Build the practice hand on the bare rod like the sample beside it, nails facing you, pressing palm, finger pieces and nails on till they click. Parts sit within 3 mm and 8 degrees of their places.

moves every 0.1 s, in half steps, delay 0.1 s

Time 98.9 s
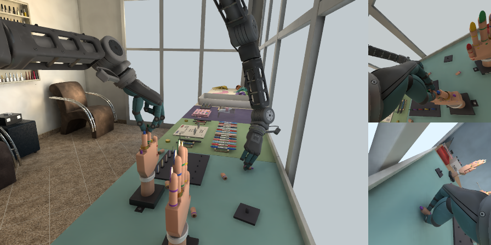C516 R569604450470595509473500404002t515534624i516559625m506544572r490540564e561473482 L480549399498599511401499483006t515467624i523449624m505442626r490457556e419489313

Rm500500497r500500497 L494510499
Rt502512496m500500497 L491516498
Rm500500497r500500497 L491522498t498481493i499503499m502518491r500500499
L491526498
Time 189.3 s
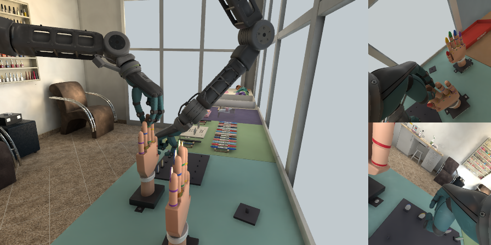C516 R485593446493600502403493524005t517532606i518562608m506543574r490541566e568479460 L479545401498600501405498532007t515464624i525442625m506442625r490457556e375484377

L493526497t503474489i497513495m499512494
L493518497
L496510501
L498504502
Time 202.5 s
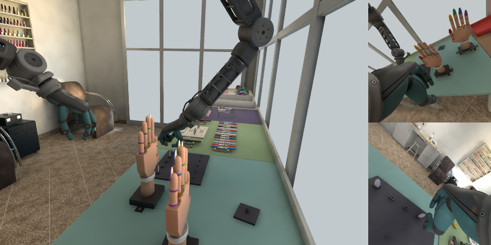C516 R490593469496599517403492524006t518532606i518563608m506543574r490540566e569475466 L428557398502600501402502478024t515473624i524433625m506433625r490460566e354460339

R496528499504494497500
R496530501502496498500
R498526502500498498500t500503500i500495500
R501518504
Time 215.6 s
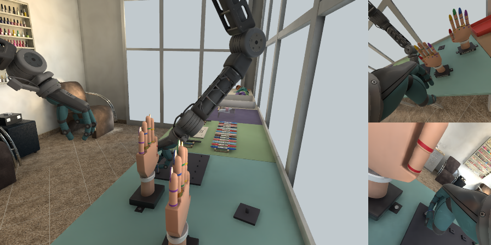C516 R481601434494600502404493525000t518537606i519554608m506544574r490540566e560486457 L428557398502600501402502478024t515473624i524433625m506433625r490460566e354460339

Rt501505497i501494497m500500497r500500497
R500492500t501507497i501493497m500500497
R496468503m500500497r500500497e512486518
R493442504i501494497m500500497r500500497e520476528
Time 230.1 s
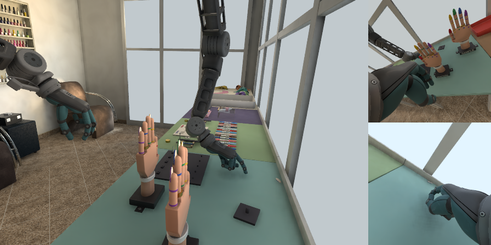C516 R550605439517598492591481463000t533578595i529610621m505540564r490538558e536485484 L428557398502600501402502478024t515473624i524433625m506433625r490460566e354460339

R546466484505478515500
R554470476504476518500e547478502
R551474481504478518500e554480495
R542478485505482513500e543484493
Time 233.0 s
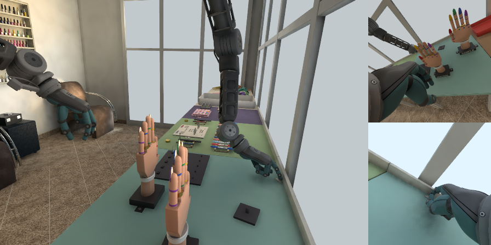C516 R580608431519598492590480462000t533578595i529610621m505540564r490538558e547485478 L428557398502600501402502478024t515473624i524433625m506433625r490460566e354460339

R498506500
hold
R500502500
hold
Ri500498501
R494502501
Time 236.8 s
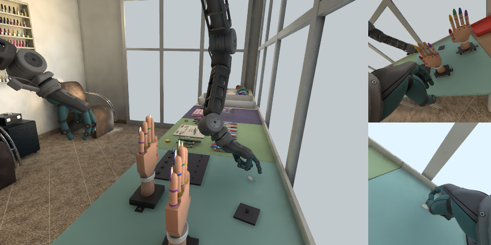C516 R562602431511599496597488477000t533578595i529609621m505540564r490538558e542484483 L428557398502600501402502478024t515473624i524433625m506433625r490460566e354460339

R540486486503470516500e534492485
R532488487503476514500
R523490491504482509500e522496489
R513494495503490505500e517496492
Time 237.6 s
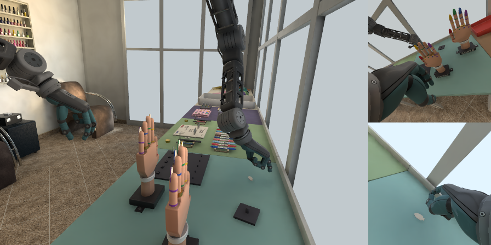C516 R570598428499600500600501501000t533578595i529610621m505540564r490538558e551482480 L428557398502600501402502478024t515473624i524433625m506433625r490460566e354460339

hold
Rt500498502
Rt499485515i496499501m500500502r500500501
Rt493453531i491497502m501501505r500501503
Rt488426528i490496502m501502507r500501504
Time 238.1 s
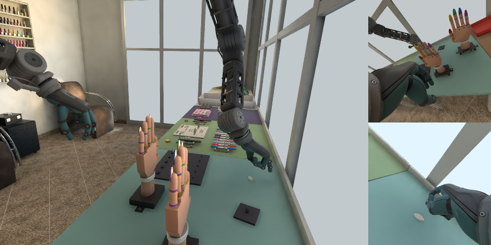C516 R570598428499600500600501501000t533575598i528610622m505540564r490538559e551482480 L428557398502600501402502478024t515473624i524433625m506433625r490460566e354460339

Rt486429514i491496501m501501506r500502506
Rt488451499m500503506
Rt493476495m500502504r500502503
hold
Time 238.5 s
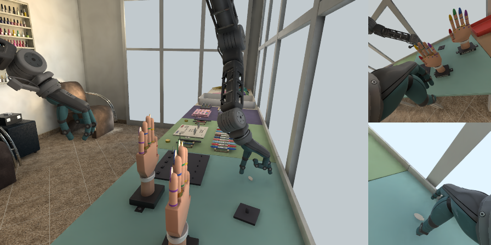C516 R570598428499600500600501501061t519497626i516606623m506542572r490539565e551482480 L428557398502600501402502478024t515473624i524433625m506433625r490460566e354460339

hold
hold
Rt499508502i499492502
R500502500t500517500i500481496
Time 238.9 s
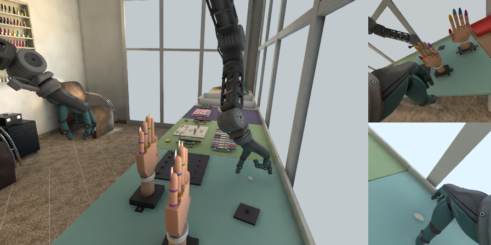C516 R570598428499600500600501501071t515488623i516605623m506544574r490541566e551482480 L428557398502600501402502478024t515473624i524433625m506433625r490460566e354460339

Rt500517498i500482496
Rt500513494i500485488
Rt501511487i501488486
Rt501510486i501489489
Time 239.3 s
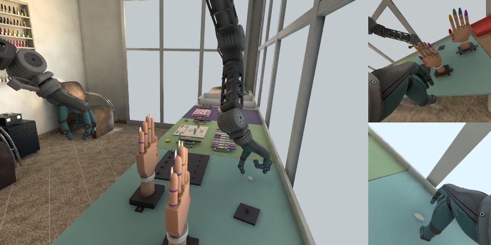C516 R570598428499600500600501501040t515507620i515582616m506544574r490541566e550482480 L428557398502600501402502478024t515473624i524433625m506433625r490460566e354460339

Rt501511488i501490494
Rt501512494
Ri501495500
Rt500503499i501495500
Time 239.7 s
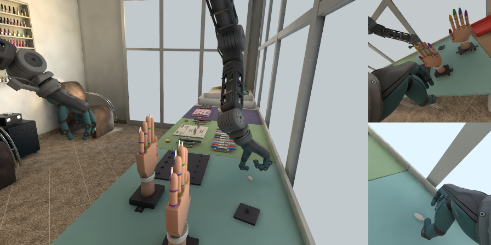C516 R570598428499600500600501501020t517522607i517571607m506544574r490541566e550482480 L428557398502600501402502478024t515473624i524433625m506433625r490460566e354460339

hold
Rt500499500i500498500
Rt500503500
hold
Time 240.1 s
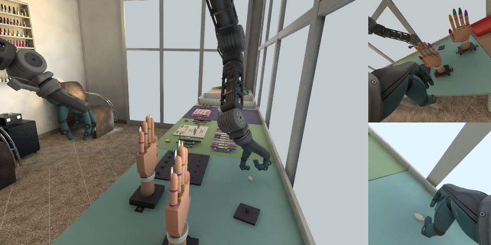C516 R570598428499600500600501501017t517523606i518567608m506544574r490541566e550482480 L428557398502600501402502478024t515473624i524433625m506433625r490460566e354460339

Rt499500500i500499500
Rt500502499i500497499m500500498r500500499
Rt501500500i500499500m499500500r500500501
R500502500t501503499i501498499m500500499r500500499
Rt501501501i500502501m500500501r500500501
R498504500t500501501
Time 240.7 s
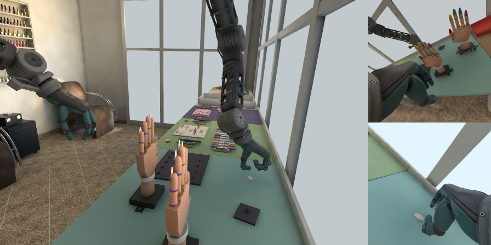C516 R570598428499600500600501501012t517527606i518565607m506543573r490541566e550482480 L428557398502600501402502478024t515473624i524433625m506433625r490460566e354460339

R498506500
R498506500
R500506500
R500508502500502500500
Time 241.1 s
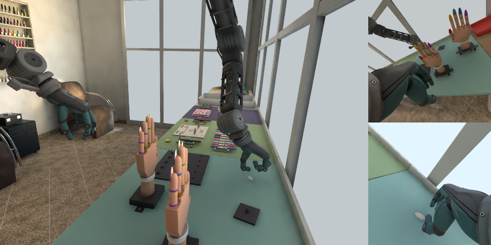C516 R570600428499600500600501501012t518528607i518567608m506544574r490541566e550482479 L428557398502600501402502478024t515473624i524433625m506433625r490460566e354460339

R498508502
R498508502
R498508500
R500508500
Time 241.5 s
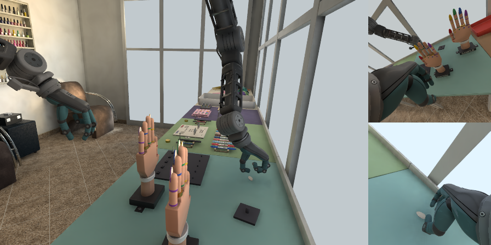C516 R569601428499600500600501500012t518528607i518567608m506544574r490541566e549483479 L428557398502600501402502478024t515473624i524433625m506433625r490460566e354460339

R498508502
R498508502
R498510500500502500500
R498508500
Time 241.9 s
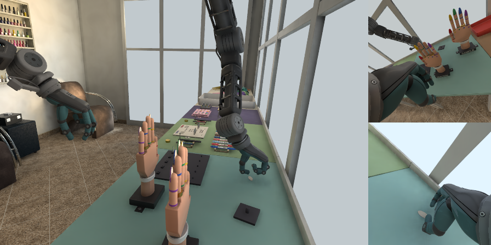C516 R569603429499600500600501500012t518528607i518567608m506544574r490541566e549484478 L428557398502600501402502478024t515473624i524433625m506433625r490460566e354460339

R498508500
R498508502
R500506502
R500506502
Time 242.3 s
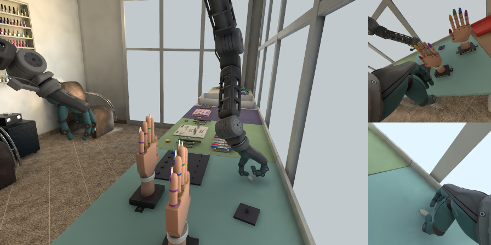C516 R569605429499600500600501499012t518528607i518567608m506544574r490541566e548485477 L428557398502600501402502478024t515473624i524433625m506433625r490460566e354460339

R500506500
R498504498
R498504500
hold
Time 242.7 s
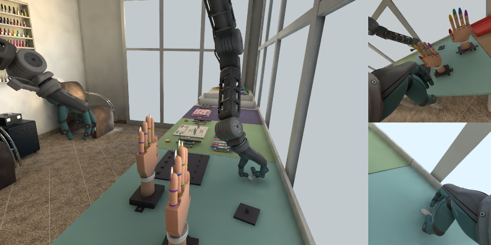C516 R569606429499600500600501499012t518528607i518567608m506544574r490541566e547486476 L428557398502600501402502478024t515473624i524433625m506433625r490460566e354460339

hold
hold
R500506500
R500514500
R500516498
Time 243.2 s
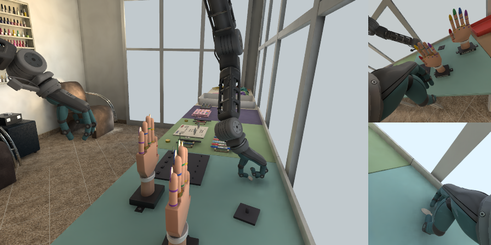C516 R569607429499600500600501499012t518528607i518567608m506544574r490541566e547486476 L428557398502600501402502478024t515473624i524433625m506433625r490460566e354460339

R500514498
R500508498498502500500
hold
R498506500500500500500i499501501
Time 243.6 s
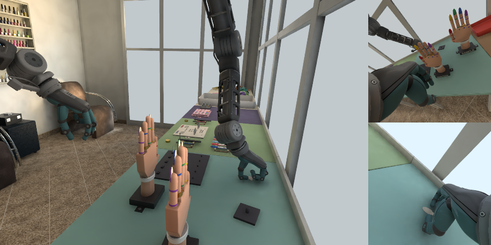C516 R569609429499600500600501498012t517528606i518566607m506544574r490541566e546487474 L428557399502600501402502478024t515473624i524433625m506433625r490460566e354460339

Rt500499500
hold
Rt500504500i500496501
R498504498
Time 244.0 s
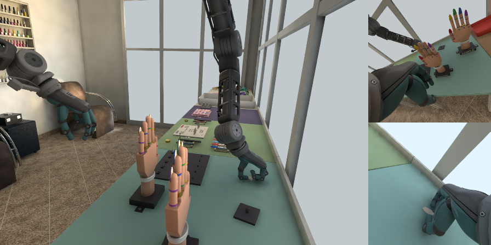C516 R569609429500600500600500499012t517527606i518566607m506544574r490541566e546487474 L428557398502600501402502478024t515473624i524433625m506433625r490460566e354460339

hold
Rt500503501i500496501
Ri500496501
R494504501
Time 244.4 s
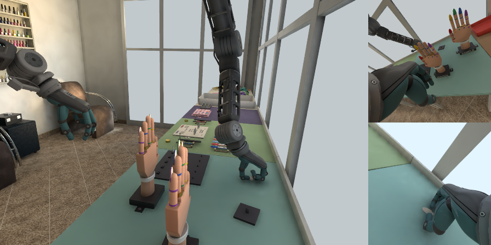C516 R569609429500600500600500499005t517532606i518562607m506543574r490541566e546487474 L428557398502600501402502478024t515473624i524433625m506433625r490460566e354460339

Rt500502500i500496501
R496504501t500503500i500496501
Ri500496501
Rt500499500i500499500
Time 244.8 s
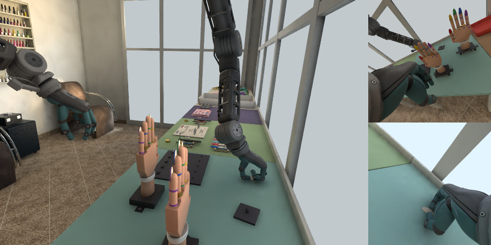C516 R569609429500600500600500498001t517534607i518558608m506543574r490541566e546487475 L428557398502600501402502478024t515473624i524433625m506433625r490460566e354460339

Rt501501498i501498498m500500499r500500499
Rt501503498i501497498m500500497r500500497
R494498501
R496490501m500500497r500500497
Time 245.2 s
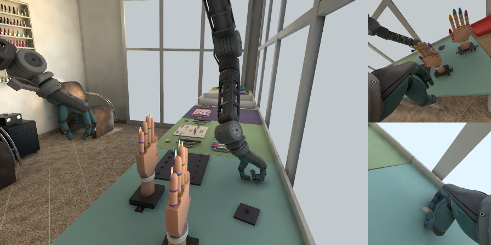C516 R569609429500600500600500499001t518534606i519557607m506544572r490541564e546487474 L428557398502600501402502478024t515473624i524433625m506433625r490460566e354460339

R500486500t500504498m500500497r500500497
R502482500i500497500m500500497
R500482502m500500497r500500497
R500484500
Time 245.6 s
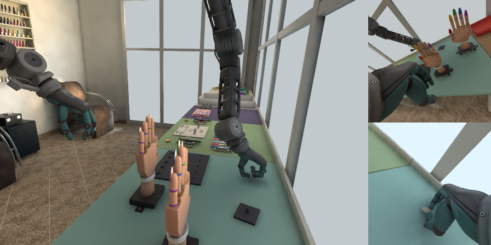C516 R569606429499600500600501498001t517534606i519557607m506544568r490541561e547486476 L428557398502600501402502478024t515473624i524433625m506433625r490460566e354460339

R500490498t501505498m500500497r500501497
hold
hold
hold
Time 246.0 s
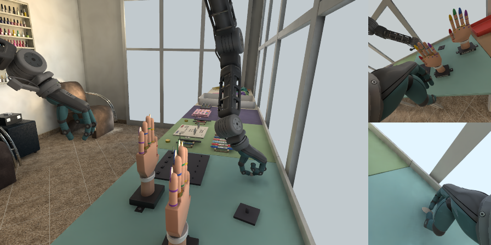C516 R569604429499600500600501498001t517534607i519557608m506544565r490542558e548484478 L428557398502600501402502478024t515473624i524433625m506433625r490460566e354460339

Lt500501500i499498501m500501500
Lt500509502i498489503m499508496
Lt500523502i496475502m499521477
Lt500533499i494468498m500522460
Lt501531497i495473496m501514458
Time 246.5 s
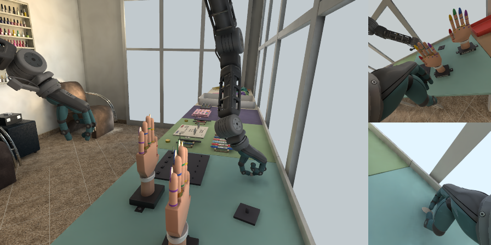C516 R569604429499600500600501498001t517534607i519557608m506544565r490542558e548484478 L428557398502600501402502478034t514482626i522421628m505443618r490460566e354460339

Li495485496m501503477
Lm501501491
Lm500499495
hold
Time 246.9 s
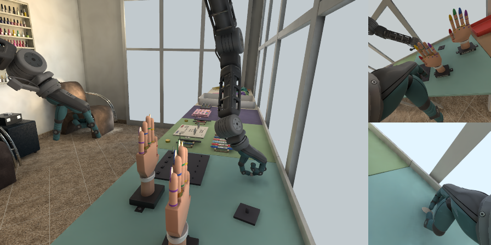C516 R569604429499600500600501498001t517534607i519557608m506544565r490542558e548484478 L428557398502600501402502478070t515512623i516395624m506457579r490460566e354460339

hold
hold
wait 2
R498482500499496506500 L507502505498498498500t500486502i500515502
R492466500499492515500 L517506511495498497500t500484500i500518498
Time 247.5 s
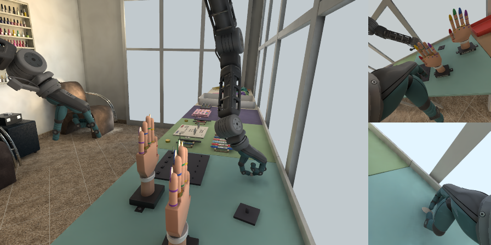C516 R569604429499600500600501498001t517534607i519557608m506544565r490542558e548484478 L428557398502600501402502478072t515512623i516395624m506456574r490460566e354460339

R482462502501488522500 L524510517493498495500t500485499i500515496
R465466499500484531500e532470516 L524510517491498494500t500491493i500513484
R450470496500478537500e539468508 L526510519491496494500t500489486i500511485
R440474498498476541500e530472506 L531514522491496494500t500490485i501510489
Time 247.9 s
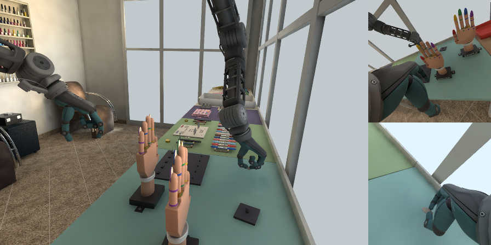C516 R563597429483599499598517507001t517534607i519557608m506544565r490542558e554479482 L432559401505600496403504476043t516494622i516416619m506456574r490460566e355464344

R428478499499474543500 L534516526488496492500t501489488i502510496
R420482498499474545500 L537516529486496491500t501488494i501510499
R416486497499474545500 L539516529486496491500i501512500
R416490499499474545500 L541516528486494491500t501490500i500505500
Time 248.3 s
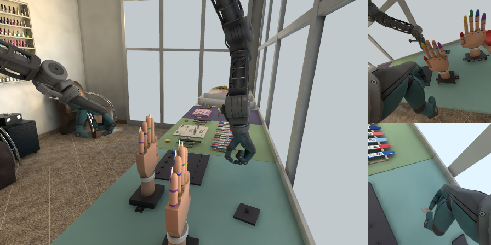C516 R547591428454589492585546525001t517534607i519557608m506544565r490542558e558474483 L440562406511599487404507473022t517480607i517430608m506456574r490460566e359471352

R412492498499474545500 L539516529485494489500i501505500e523528544
R410492498499474545500 L539516529485496489500t500495500
R408494499499474545500 L539518531486496491500t499503499i500502499
R408496499499474543500 L541518528486494491500t500502498i501505498m500500498r500500498
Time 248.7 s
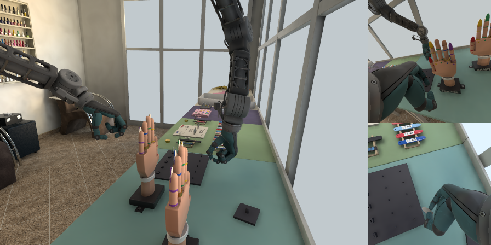C516 R527588427430569480559571539001t517534607i519557608m506544565r490542558e557474484 L449566412520595477406512468009t517471607i518437608m506456574r490460566e364477362

R408496499499476543500 L541518528486494491500t501498500i500501500m500500501r500501500
R406496499499476543500 L539518529488496490500t501497501m500500501
R408496501499476543500 L539518529488496490500t500497501i499498501r500500501
R410496500498476541500e458524503 L539518529486494491500t500500499i500501500m500500499
